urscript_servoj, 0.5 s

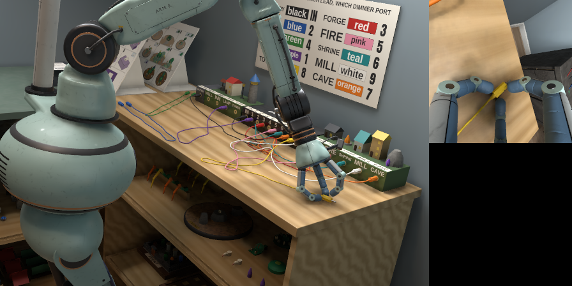R joints 29 48 101 90 -22 10, 469 -386 9, 16 -55 -82, -71 -64 29, 27, tips 0 -21 131, 18 10 133, -19 11 132. Torso joints 311. Base. Camera -437 -1158 539, 54 77 -34, 84 -54 11
servoj([0.5056, 0.8393, 1.7708, 1.5757, -0.3796, 0.1664])
rq_move(207)
set_thumb([0.000, -0.021, 0.131])
set_index([0.018, 0.010, 0.133])
set_middle([-0.019, 0.011, 0.132])
set_torso([0.311])
set_base([0.000, 0.000, 0.0000])

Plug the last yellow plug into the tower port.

servoj([0.5047, 0.8474, 1.7660, 1.5711, -0.3845, 0.1689])
rq_move(225)
set_thumb([0.000, -0.016, 0.132])
set_index([0.013, 0.008, 0.133])
set_middle([-0.015, 0.008, 0.132])
set_base([0.000, 0.000, -0.0001])
